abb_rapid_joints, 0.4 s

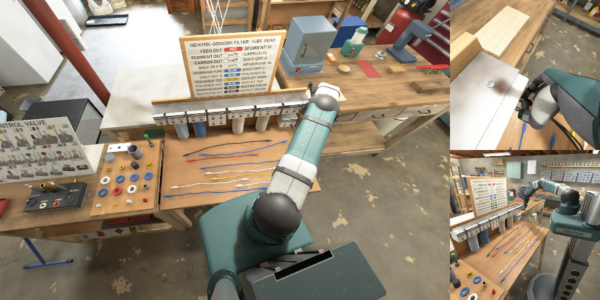R joints 48 74 49 39 65, 572 -518 200, 41 36 -84, -20 -86 -46, 1, tips 13 35 106, 18 57 110, 7 46 63. Torso joints 843. Base. Head -18 58. Camera 3 151 980, 50 -16 -85, -31 -95 0
MoveAbsJ [48.2,74.0,49.0,38.6,64.9], vmax, fine, tool0;
g_MoveTo 1.2;
Set_thumb [13.4,35.3,106.2];
Set_index [18.1,57.3,109.9];
Set_middle [6.7,45.7,62.6];
Set_torso [843.2];
Set_base [0.0,0.0,0.0];
Set_head [-18.0,58.3];

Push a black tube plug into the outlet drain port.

MoveAbsJ [48.1,74.8,46.6,39.7,64.6], vmax, fine, tool0;
g_MoveTo 0.1;
Set_thumb [19.6,54.0,94.4];
Set_index [22.8,37.8,94.8];
Set_middle [6.7,45.7,62.7];
Set_head [-18.1,58.3];
